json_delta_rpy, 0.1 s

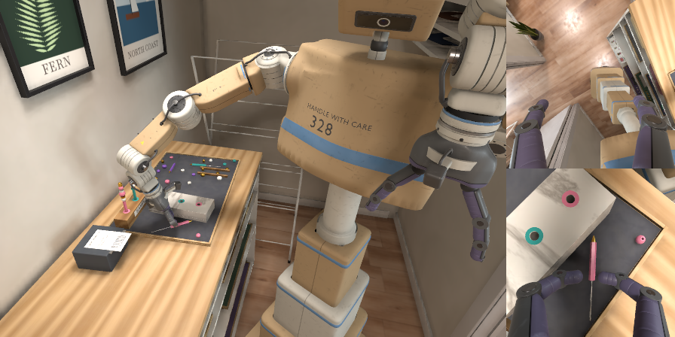R 293 -474 37, -32 14 -94, 38 92 1, 20, tips 0 -19 130, 0 18 130. L 334 237 497, 0 0 -100, 0 -100 0, 126, tips 0 75 146, 0 -74 147. Base. Camera 758 264 806, -65 -53 -54, -65 76 4

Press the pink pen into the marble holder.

{"right": {"position": {"x": -0.5, "y": 0.5, "z": -8.6}}}
